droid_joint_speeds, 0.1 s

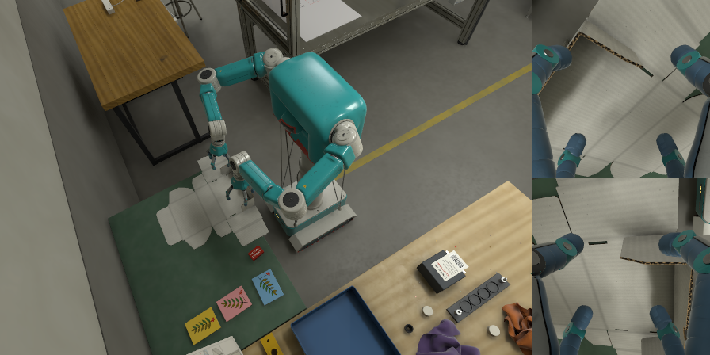R joints 74 40 -70 104 70 -85 -46, 464 -110 119, 20 3 -98, -56 82 -8, 80, tips 0 -46 123, 46 0 123, 0 47 123, -47 0 123. L joints 77 36 -74 103 70 -90 -13, 458 104 117, 20 8 -98, 7 99 9, 100, tips 0 57 123, 56 0 123, 0 -56 123, -57 0 123. Torso joints 471. Base. Camera 593 815 1396, -18 -48 -86, -87 49 -9

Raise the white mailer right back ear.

[-0.13, 0.04, 0.24, -0.56, 0.36, 0.21, -0.15, 0.37, 0.000, 0.000, 0.000, 0.000, 0.000, 0.000, 0.000, 0.000, 0.000, 0.000, 0.000, 0.000, -0.01, -0.24, 0.12, -0.39, 0.10, -0.15, 1.11, 0.20, 0.000, 0.000, 0.000, 0.000, 0.000, 0.000, 0.000, 0.000, 0.000, 0.000, 0.000, 0.000, -0.001, 0.000, 0.000, 0.00]
